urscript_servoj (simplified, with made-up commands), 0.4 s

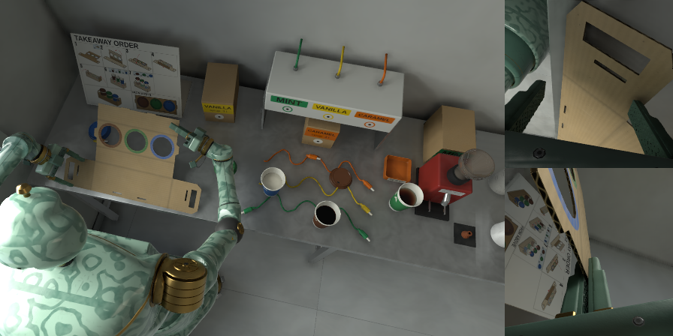R joints 38 13 -32 63 -62 63 113, 576 -15 187, 30 93 21, -62 2 78, 2. L joints 7 56 -8 105 117 -103 -43, 368 333 73, -2 -50 -87, 100 -3 0, 94. Torso joints 371. Base. Camera 45 -398 1277, 37 6 -93, 20 -98 1
right: servoj([0.6687, 0.2291, -0.5580, 1.0911, -1.0893, 1.0934, 1.9643])
right: rq_move(250)
left: servoj([0.1252, 0.9773, -0.1461, 1.8319, 2.0357, -1.7982, -0.7496])
left: rq_move(37)
set_torso([0.371])
set_base([0.000, 0.000, 0.0000])

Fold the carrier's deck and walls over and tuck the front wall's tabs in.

right: servoj([0.5909, 0.2374, -0.5224, 1.1931, -1.0997, 1.2150, 1.5482])
right: rq_move(255)
left: servoj([0.1736, 0.8818, -0.1833, 1.7182, 1.9566, -1.8172, -0.8088])
set_base([0.000, 0.000, 0.0002])
